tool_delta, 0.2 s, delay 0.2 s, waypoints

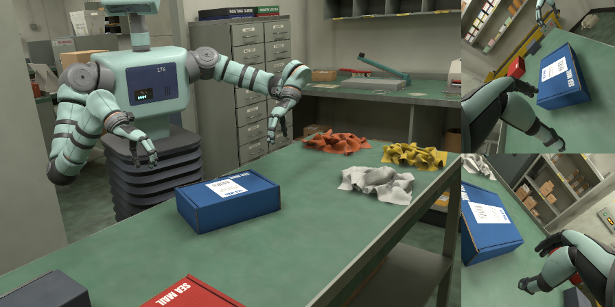R -248 338 966, 17 98 -13, 77 -21 -60, 53, tips 13 7 104, 18 72 105, 3 72 105. L 119 337 1127, -5 100 -7, 55 8 83, 81, tips 13 10 103, 18 -88 105, 3 -89 105. Base. Camera 510, -2 32 95, 100 7 0

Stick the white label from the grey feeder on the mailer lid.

done
